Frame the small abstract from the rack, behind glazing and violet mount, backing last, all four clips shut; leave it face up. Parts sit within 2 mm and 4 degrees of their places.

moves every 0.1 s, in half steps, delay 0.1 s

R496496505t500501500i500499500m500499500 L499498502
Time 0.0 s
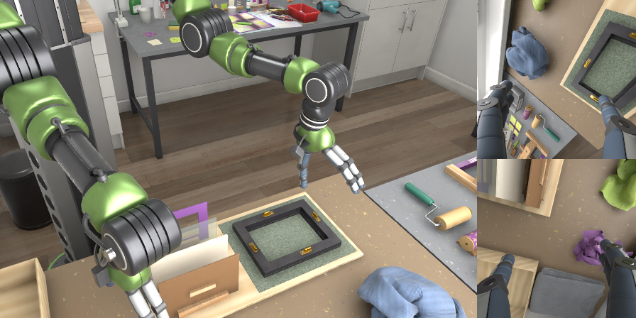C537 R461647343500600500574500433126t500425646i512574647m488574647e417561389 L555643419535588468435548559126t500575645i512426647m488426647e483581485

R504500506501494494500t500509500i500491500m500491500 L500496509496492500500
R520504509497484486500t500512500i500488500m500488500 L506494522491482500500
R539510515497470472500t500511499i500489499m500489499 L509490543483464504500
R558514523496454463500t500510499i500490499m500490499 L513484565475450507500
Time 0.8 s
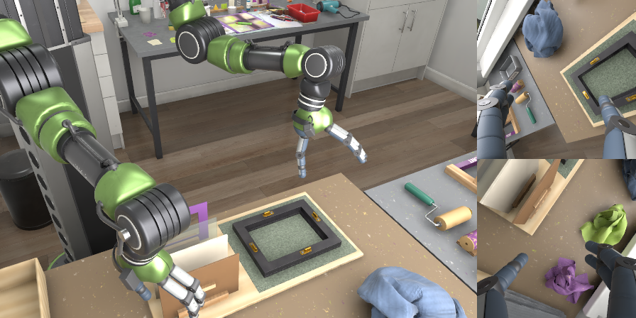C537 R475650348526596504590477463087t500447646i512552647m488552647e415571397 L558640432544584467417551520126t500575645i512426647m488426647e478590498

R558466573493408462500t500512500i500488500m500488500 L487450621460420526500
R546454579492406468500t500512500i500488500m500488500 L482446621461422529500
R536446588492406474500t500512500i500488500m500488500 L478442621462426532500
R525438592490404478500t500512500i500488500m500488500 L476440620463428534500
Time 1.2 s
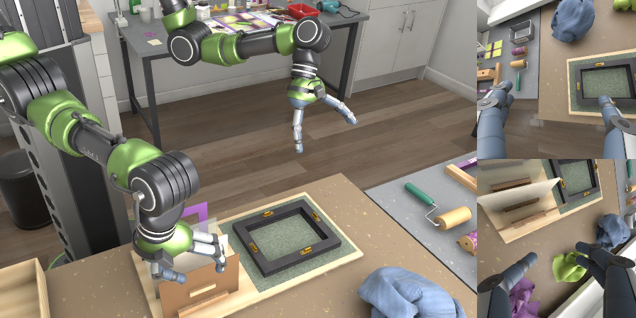C537 R488644361543588522586453520055t500464646i512535647m488535647e411580406 L557631456546583470414534461126t500575645i512426647m488426647e470598512

R517432595488404484500t500502500i500499500m500499500 L474438620464430537500
R511428599486402487500t500509498i500493499m500493499 L472438619463432539500
R506426601484402491500t500505500i500496500m500496500 L470440618465434539500
R501424603484402493500i500495500m500495500 L468440617466436538500
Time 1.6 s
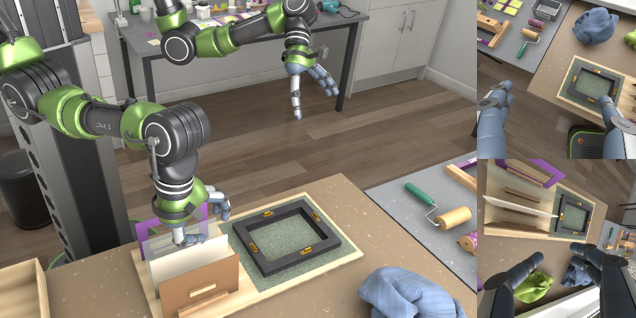C537 R491634376536586536560449561040t500471645i512529647m488529647e410586415 L553621474541586470431508428126t500575645i512426647m488426647e463602522

R497422601481404494500t500504499i500497499m500497499 L469440615468440538500
R495424601478404495500t500514495i500489497m500489497 L467440615468442538500
R494426598476404496500t500504499i500497499m500497499 L468440613470444539500
R495426596472404494500t500507498i500494499m500494499 L465444611471446537500
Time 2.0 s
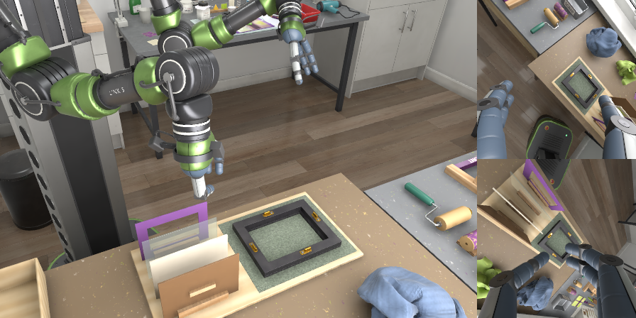C537 R491619396513590541507458591019t500483643i512519645m488519645e410589423 L547610497532588465468475409126t500575645i512426647m488426647e458603528

R496428594469406495500t500492503i500504502m500504502 L464446608471448537500
R496430590467406495500 L460446607471450536500
R498434584466412494500 L459448600474452534500
R498440575466420492500 L456452590476458531500
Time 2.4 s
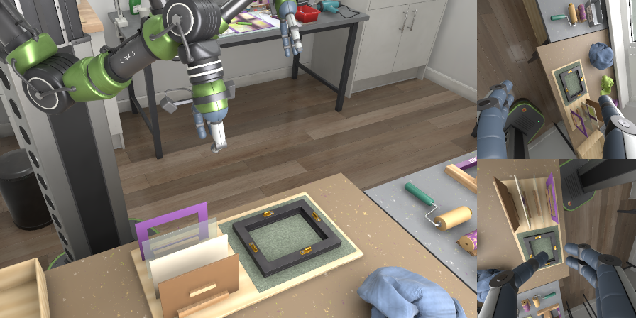C537 R490609410498596528461474588025t500479645i512521646m488521646e411590432 L542602513525588459500457410126t500575645i512426647m488426647e455603533

R499448563469434491500i500501500m500501500 L462460573478464525500
R499458548475448491500 L467470555483472519500
R500472530485466495500 L478480534490482513500
R500486515493482497500
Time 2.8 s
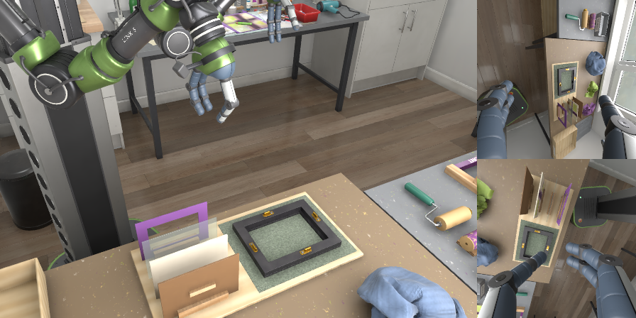C537 R491599422495600505424493564029t500476645i512523646m488523646e410592439 L535594528521585452530447421126t500575645i512426647m488426647e454604537

L494496504
hold
hold
R496498500
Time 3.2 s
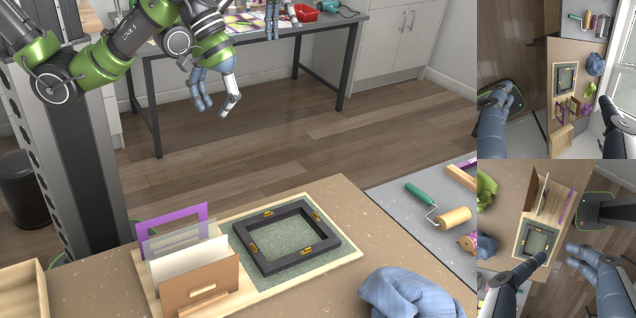C537 R491598423496600503421495561029t500476645i512523646m488523646e410592441 L535594529520585451533447422126t500575645i512426647m488426647e454604537

hold
hold
R494498499 L496496500
R492498499 L494496499
hold
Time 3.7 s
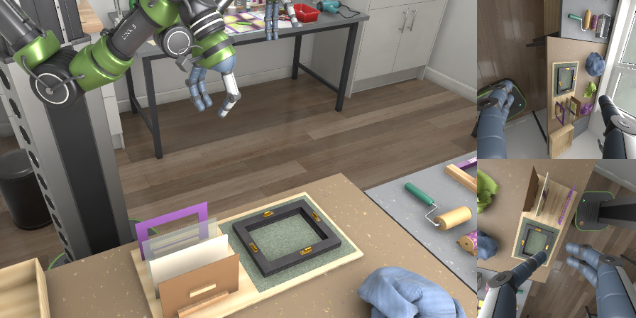C537 R491597423496600503421495561029t500476645i512523646m488523646e410592441 L534594529520585451533447422126t500575645i512426647m488426647e454604537

hold
hold
R497498501 L497498501
hold
B500504494
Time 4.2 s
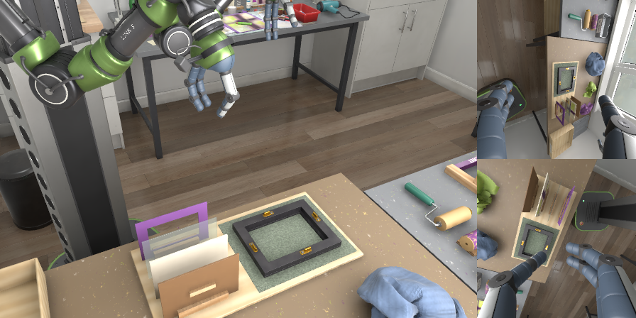C537 R490597423496600503421495561029t500476645i512523646m488523646e410592441 L534593529520585451533447422126t500575645i512426647m488426647e453604537

B500511481
B500521464
B500529450
B500537438
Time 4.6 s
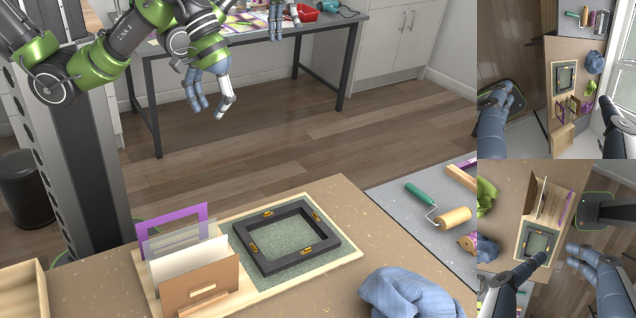C537 R489597421496600504423495563029t500476645i512523646m488523646e409592442 L536593526519585451530447420126t500575645i512426647m488426647e458604537

B500541430
B501544426
B501543427
B501541430
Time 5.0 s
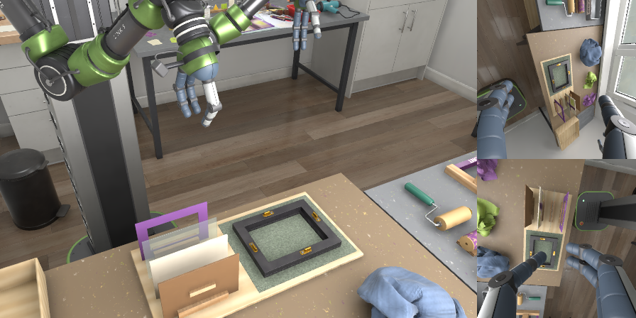C537 R484597415497600504436495576029t500476645i512523646m488523646e409592450 L550593509509585448515447416126t500575645i512426647m488426647e475603533

B500536438
B500529449
R493498501 B500521464
B500511480
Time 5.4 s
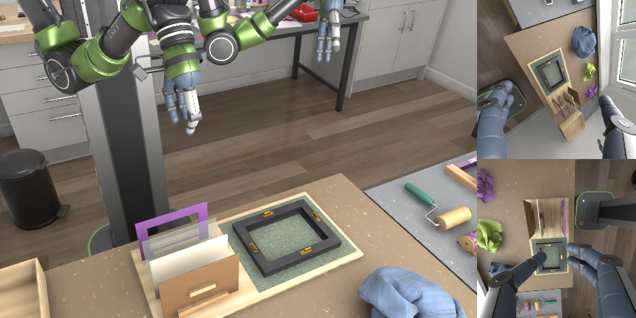C537 R477597408498600505453495588029t500476645i512523646m488523646e410592457 L561594487498585447498447415126t500575645i512426647m488426647e490604527

hold
hold
hold
hold
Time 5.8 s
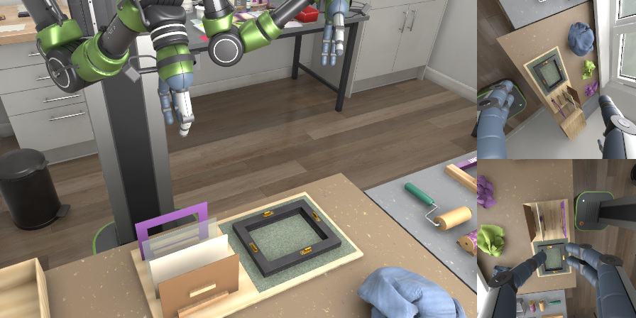C537 R476597407498600505456495590029t500476645i512523646m488523646e410592458 L562593483496585447494447415126t500575645i512426647m488426647e493604526

hold
hold
hold
hold
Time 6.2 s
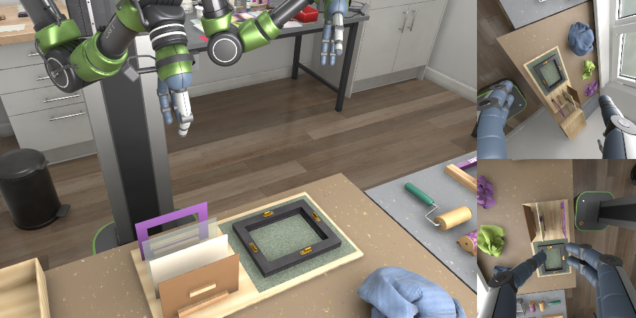C537 R476597407498600505456495590029t500476645i512523646m488523646e411592458 L562593483496585447495447415126t500575645i512426647m488426647e493603526

hold
hold
R497504501 L497504501
R499512502e503512499 L499512502e503514499
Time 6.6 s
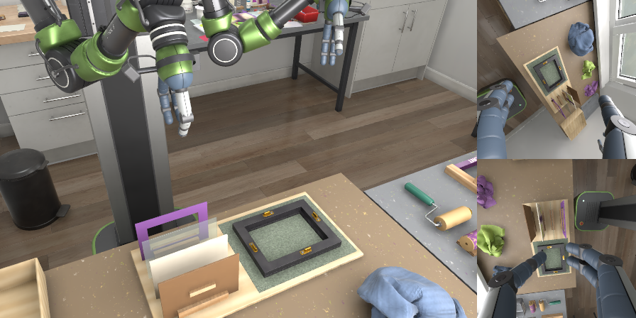C537 R475597407498600505456495590029t500476645i512523646m488523646e411592459 L562593483496585447495447415126t500575645i512426647m488426647e493604526

R499526502e503526499 L499526502e503528499
R497538501e503540499 L497536501e504542500
R497546501e500548500 L497546501e500548500
R496556500e497552501 L496556500e496552500
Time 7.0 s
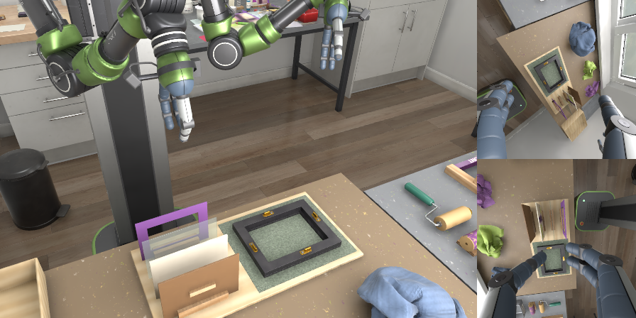C537 R476601407498600505456495590029t500476645i512523646m488523646e411596459 L562597483496585447495447415126t500575645i512426647m488426647e493607526

R497560503e497554503 L497560503e494554499
R497558503e497554501 L497558503e496552500
R497552501e500552500 L497552503e500552500
R497550501e501552498 L497550501e500552500
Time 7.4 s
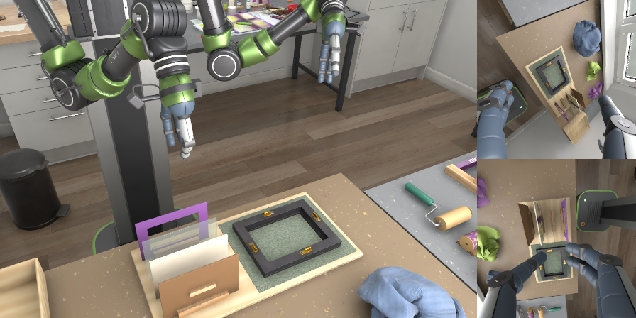C537 R475612407498600505456495590029t500476645i512523646m488523646e410605459 L562607483496585447494447415126t500575645i512426647m488426647e492616526

R497550501e501552498 L497550501e500552500
R497552501e500552500 L497552501e500552500
R497550501e501550498 L497550501e502552501
R497552501e500552500 L497550501e500552500
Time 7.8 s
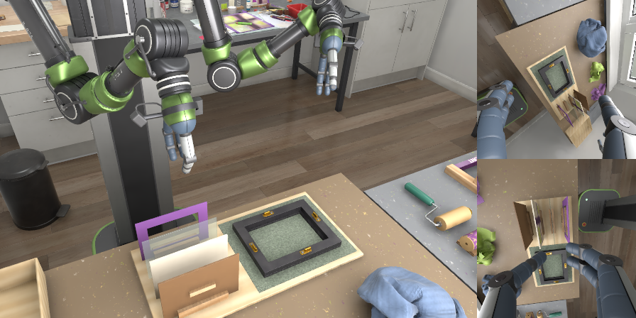C537 R476621407498600505456495590029t500476645i512523646m488523646e410614459 L562617483496585447495447415126t500575645i512426647m488426647e492625526

R497548501e503550499 L497548501e503552499
R497550501e500552500 L497550501e500552500
R497548501e503550499 L497548501e503552499
R497548501e501552498 L497548501e502552501
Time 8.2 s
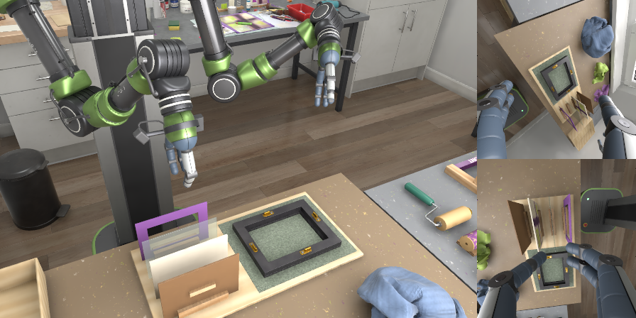C537 R476629407498600505456495590029t500476645i512523646m488523646e410623459 L562625483496585447495447415126t500575645i512426647m488426647e492634526

R497550503e503552499 L497548501e503552499
R497552503e500552500 L497550501e500552500
R497552501e500552500 L497550501e500552500
R497550501e501550498 L497550503e500552500
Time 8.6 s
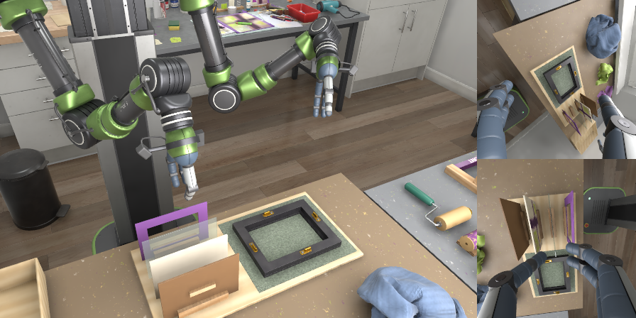C537 R476637407498600505456495590029t500476645i512523646m488523646e410632459 L562633483496585447495447415126t500575645i512426647m488426647e492643526

R497550501e501552498 L497550503e500552500
R497548501e503550499 L497548501e502552501
R497548501e503550499 L497548501e503552499
R497544501e503550497 L497544501e504552500
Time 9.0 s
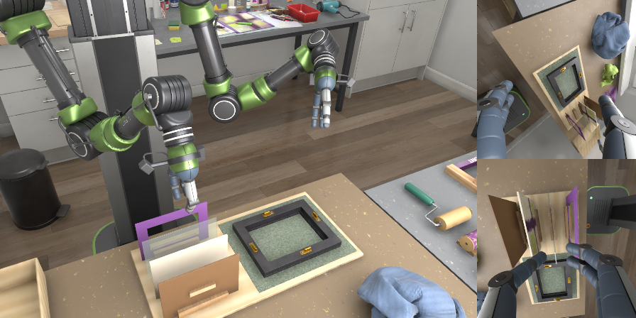C537 R475648407498600505456495590029t500476645i512523646m488523646e410641459 L562644483496585447495447415126t500575645i512426647m488426647e492652526

R497536501e506546496 L497536501e507548499
R497524501e506532496 L497522501e506534501
L497510501
hold
